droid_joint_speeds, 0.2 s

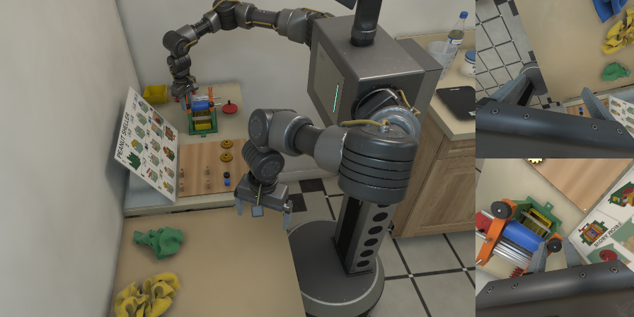R joints 91 45 -106 76 -76 5 165, 572 -420 142, 0 0 -100, 69 73 0, 31. L joints 137 49 -131 132 -68 19 -136, 401 340 313, 1 0 -100, 84 -54 0, 110. Torso joints 846. Base. Camera 508 874 1059, -7 -71 -70, -99 16 -6

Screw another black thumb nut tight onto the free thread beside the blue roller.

[0.12, -0.01, -0.22, 0.09, 0.14, 0.05, -1.18, 0.65, 0.01, 0.00, 0.00, 0.00, 0.00, 0.01, 0.00, 0.00, -0.003, 0.000, 0.000, 0.00]
